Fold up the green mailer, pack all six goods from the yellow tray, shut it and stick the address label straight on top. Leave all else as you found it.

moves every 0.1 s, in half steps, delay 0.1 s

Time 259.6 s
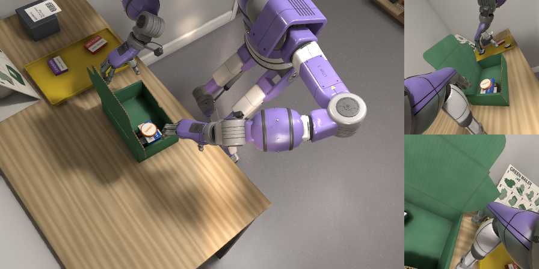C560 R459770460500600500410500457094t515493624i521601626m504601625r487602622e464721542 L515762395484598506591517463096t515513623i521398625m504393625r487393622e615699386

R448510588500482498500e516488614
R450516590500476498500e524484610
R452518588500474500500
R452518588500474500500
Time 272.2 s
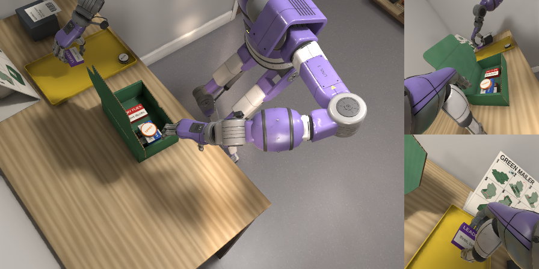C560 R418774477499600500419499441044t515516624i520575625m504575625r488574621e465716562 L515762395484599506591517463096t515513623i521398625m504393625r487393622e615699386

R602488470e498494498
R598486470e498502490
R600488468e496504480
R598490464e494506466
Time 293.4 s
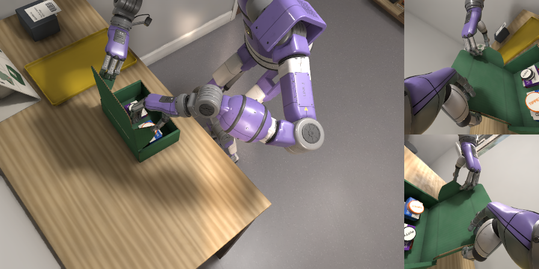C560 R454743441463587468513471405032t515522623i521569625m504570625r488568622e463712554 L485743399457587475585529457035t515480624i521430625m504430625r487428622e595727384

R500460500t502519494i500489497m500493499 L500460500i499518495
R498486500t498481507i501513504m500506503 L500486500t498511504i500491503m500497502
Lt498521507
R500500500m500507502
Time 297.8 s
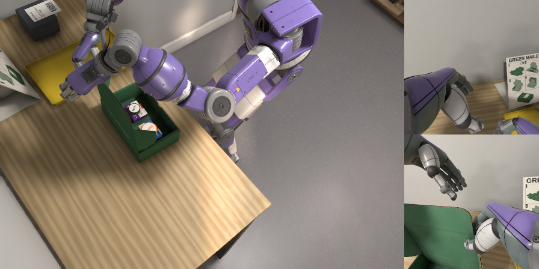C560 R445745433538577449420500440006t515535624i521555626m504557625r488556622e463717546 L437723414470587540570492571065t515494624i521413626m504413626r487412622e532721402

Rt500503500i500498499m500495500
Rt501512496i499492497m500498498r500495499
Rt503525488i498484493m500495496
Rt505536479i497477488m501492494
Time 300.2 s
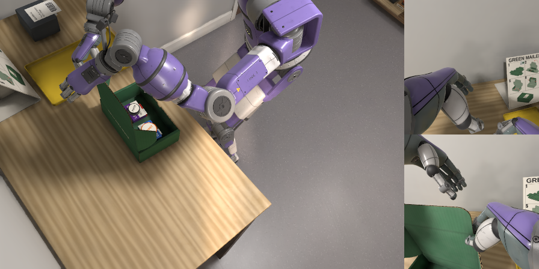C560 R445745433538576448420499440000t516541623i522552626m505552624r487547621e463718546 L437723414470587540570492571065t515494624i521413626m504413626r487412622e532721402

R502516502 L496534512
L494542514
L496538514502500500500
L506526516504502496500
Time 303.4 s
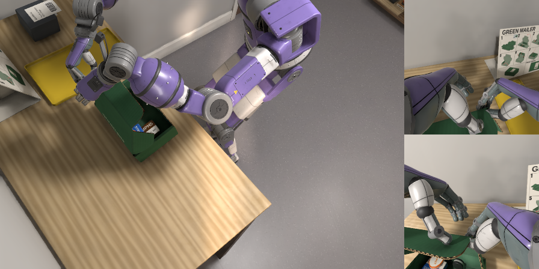C560 R442747431549575456421517441000t513537624i521548625m504551624r487548621e463716537 L444737424493580560572463559060t514493624i521418626m504418626r487417622e531727405

R490514494510500490500 L492510494502500496500t494507498
R490514494508500492500 L492510494t494506498
R492514496508500492500 L492510496500502498500
R496514498t511539479
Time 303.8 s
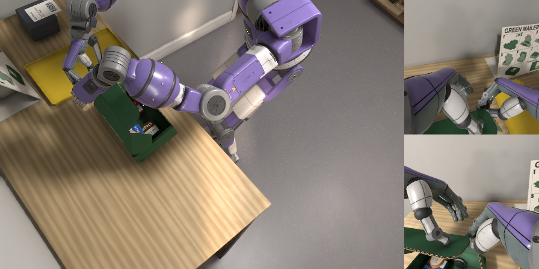C560 R440747429553574458422522442000t513537624i522548625m504551624r487548621e463716533 L442737422495578562570459558060t514493622i521418626m504418626r487417622e529725406

hold
Lt494505500
hold
hold
Lt494505500
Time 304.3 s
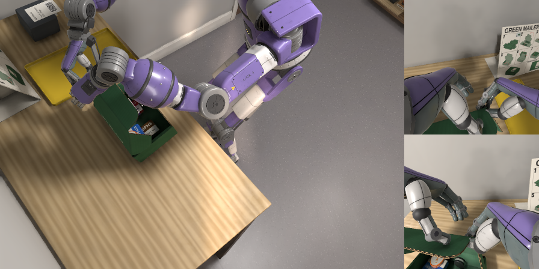C560 R440747429554573458422524442000t514537624i522548625m504552625r487549621e464716532 L441737422496578562570458557060t514492622i521418626m504418626r487417622e528724406

Lt494504500
Rt511539479r502493496
hold
Lt495503500
hold
Lt495502500
L500508502
R500510500 L498506500t495501500
R500508500 L496504498t495501500
R500506500 L494504498t496500500
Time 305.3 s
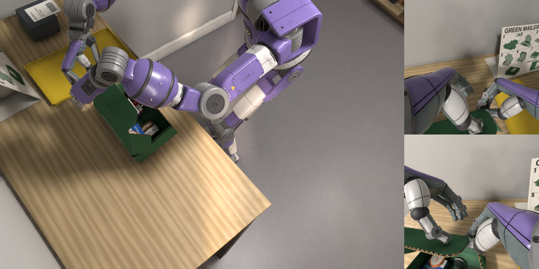C560 R440748429554573459422524442000t514537624i522548625m504552625r487549621e464716532 L441737422496578562570458557058t514491623i521418626m504418626r487417622e528724406

R500504500 L494502498t496499500
R500502500 L494500496t496498500
R500502500t511539479 L492500496t497498500
R500500500 L492500496
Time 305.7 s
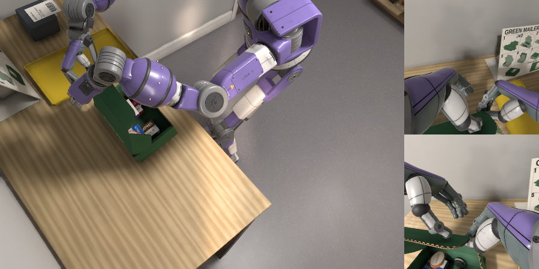C560 R440747429554574459422525442000t515538624i522548625m504552625r487549621e464715532 L440736421496578562570458557056t513489623i521418626m504418626r487417622e527723407

R500500500 L490500494
L490500492t499500501
R500502500 L488500492
Rt510537479i497478488 L488500492t500502501
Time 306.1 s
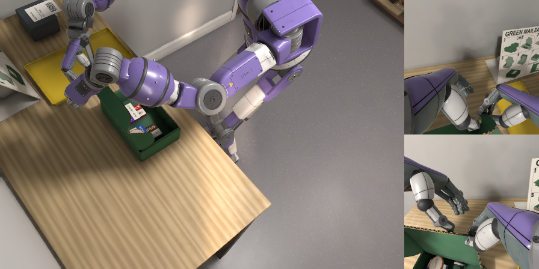C560 R440747429554574460423526442000t516539624i522550625m504552625r488546620e464715531 L438736420496578562571458557053t513486623i521418626m504418626r487417622e526721408

R500498500 L486500490t501502501
L486498490
L486498490t502501501
L492500494
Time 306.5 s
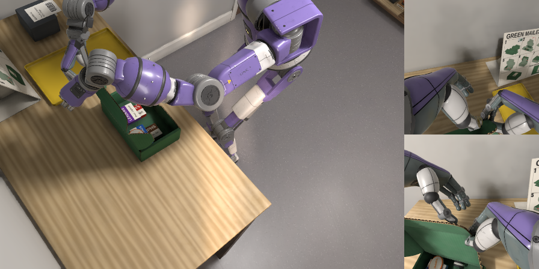C560 R440747429554574460423526442000t516539624i521550625m504552625r488546620e464715531 L435735417496579562571459557055t513488624i521418626m504418626r487417622e524718409

hold
Lt501500500
hold
R500500500500500502500t507528487i498482492r501497498
R504498504496500504500t503510497i499494498m500498499r500499499
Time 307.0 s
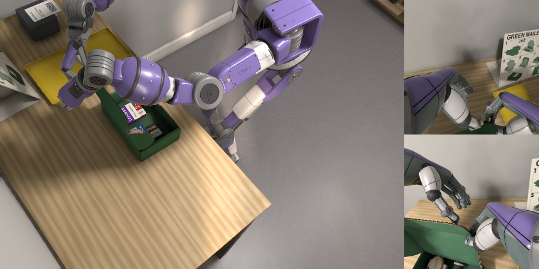C560 R440747429554574460422526442000t516539624i521550625m504552625r488546620e464714531 L434735417496579562571459557056t515488625i521418626m504418626r487417622e523717410

R510496508494500508500t500499500i500501500m500501500r500501500
R514496512492500510500t500499500r500502500e496498534
R516496512492500510500t501499500i500502500m500502500r500503501
R512498512494500510500t501498500i500502500m500502500r500503500
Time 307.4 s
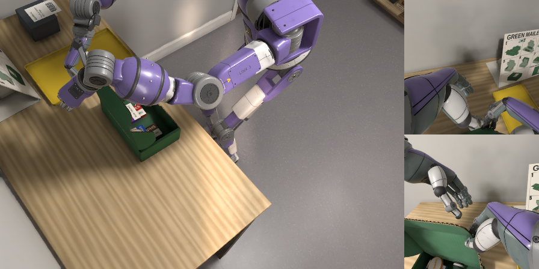C560 R442746431549575456421518441002t515537624i521553626m504554626r488547620e463715536 L434735417496579562571459557056t515488625i521418626m504418626r487417622e523717410

R508500512494500508500t500495500i500510501m500506500r500508501
R502500510i500508500m500506500r500509500
R496500508t499498500i500505499r499510501
hold
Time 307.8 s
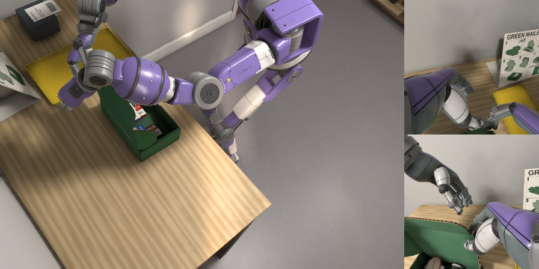C560 R443745433546576454420512441013t516532624i521560626m504559625r488556620e463715542 L434735417496579562571459557056t515488625i521418626m504418626r487417622e523717410

hold
hold
Rt500506500i500496500m500494500r500496501
hold
Ri500496500m501494500r500495500
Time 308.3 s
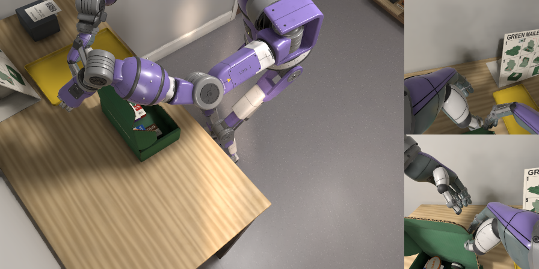C560 R443745433546576454420512441011t515534624i521560625m503560626r487560621e463715542 L434735417496579562571459557056t515488625i521418626m504418626r487417622e523717410

Rt500505500i500495500m501494500r500494500
Rt500501500m500499499r500494500
Rt499500500i500495500
Rt500509497i499497499m500496498r501495500
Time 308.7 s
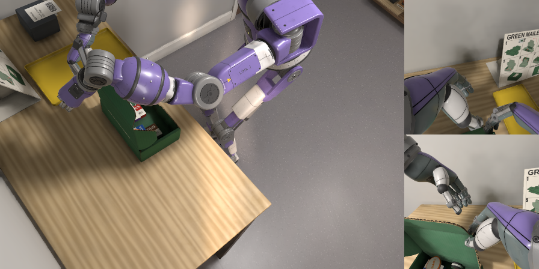C560 R443745433546576454420512441001t515538625i521554626m504554626r487553622e463715542 L434735417496579562571459557056t515488625i521418626m504418626r487417622e523717410

Rt502524490i499490495m501491497
Rt505536481i498483490m501488495
Rt505537479i499480489m501487493
Rt504533482i497482491
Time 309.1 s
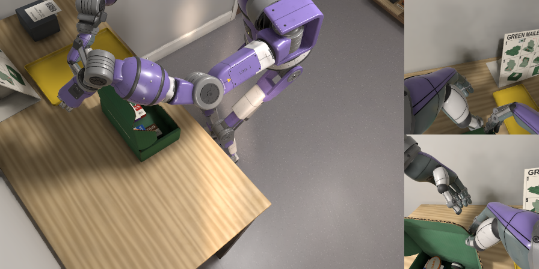C560 R443746433546576454420512441000t515541624i522553625m504554626r488548622e463715542 L434735417496579562571459557056t515488625i521418626m504418626r487417622e523717410

Rt502525488i496487494m500489495
Ri498486494
hold
R494502498502500496500t504528486i499484493m502488494
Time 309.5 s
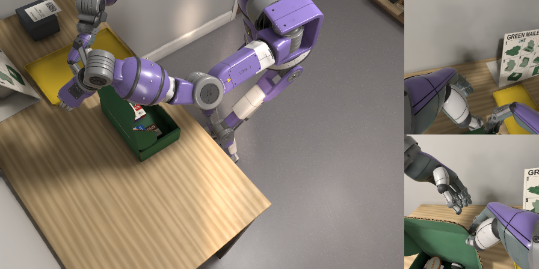C560 R443746433546576454420512441000t515541624i521553625m503554626r488548622e463715542 L434735417496579562571459557056t515488625i521418626m504418626r487417622e523717410

R488504494506500492500t505532483i499482491m503487493
R484504488510500488500t506535480i498480489m503486492
R484504486510500486500t503529486i496484492m501488494
R488504490508500490500t502525488i498486493m498489494
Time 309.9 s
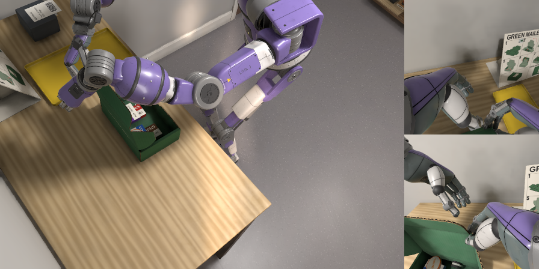C560 R441746432550575457421519441000t516541624i522553625m507553626r488548622e463715537 L434735417496579562571459558056t515488625i521418626m504418626r487417622e523717410

Rt503525488i499487494m496489494
Ri500486494
hold
Rt505528486i499484492m500487493
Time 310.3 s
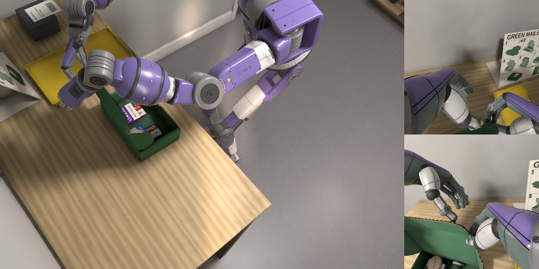C560 R439746431553574460422524442000t514541624i520553625m504554626r488548622e463714533 L434735417496579562571459558056t515488625i521418626m504418626r487417622e523717410

Rt506533482i498481490m501486492 L502498500
Rt506535481i499480490m502485492 L504496502
L506494504
R500504500t507534481 L508494506
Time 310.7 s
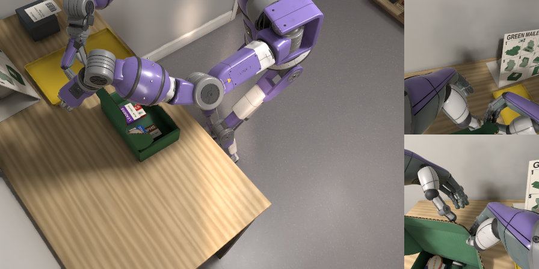C560 R439746431553574460422524442000t514541624i519553625m503553626r488548622e463714533 L435735417496579562571459558056t515488625i521418626m504418626r487417622e524717410

L508494504
L508492504
R500506500 L508494504
L508498506
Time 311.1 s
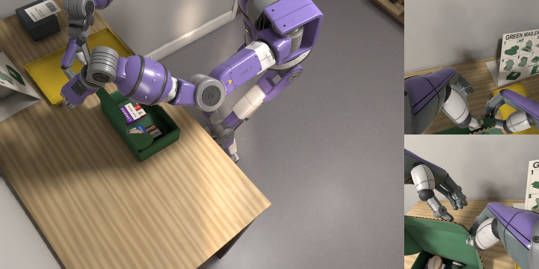C560 R439746431553574459422524442000t514541624i519553625m502553626r488548622e463714533 L437733418496579562571459558055t515488625i521418626m504418626r487417622e525718409

L508500506t500502500
L508502506
L508502508t499504500
L508504508
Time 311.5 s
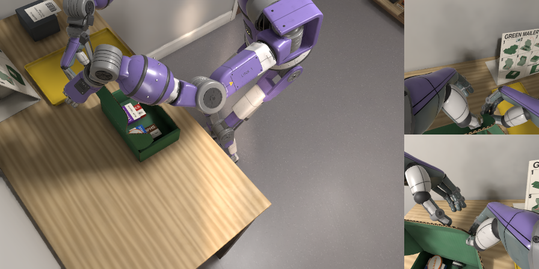C560 R439746431553574459422524442000t514541624i519553625m502553625r488548622e463714533 L438733419496579561571459558053t516486625i521418626m504418626r487417622e526719408

L508506508t499506500e508506492
L508506508
L508506508t499507500
L508508508t498508500
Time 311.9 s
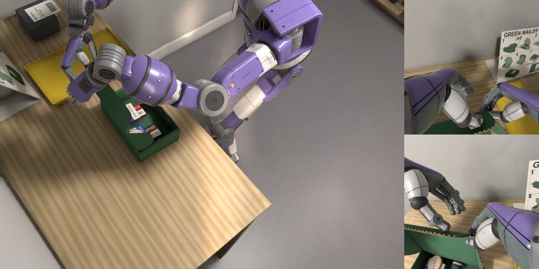C560 R439746431553574459422524442000t514541624i519552624m503553625r488548622e463714533 L440734421495579562571459558053t516485624i521418626m504418626r487417622e527721406

L508508508
L508510508t498509500
L508510508t498510500
Ri500482491m503486491 L508510508
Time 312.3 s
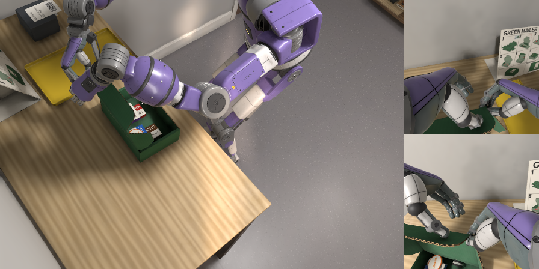C560 R439746431553574460422524442000t514540624i519552624m503552625r488548622e463714533 L442735422495579562571459558053t516486624i521418626m504418626r487417622e529723406

L508512508t498511499
L506512508
L506512508t497512499
L506514506
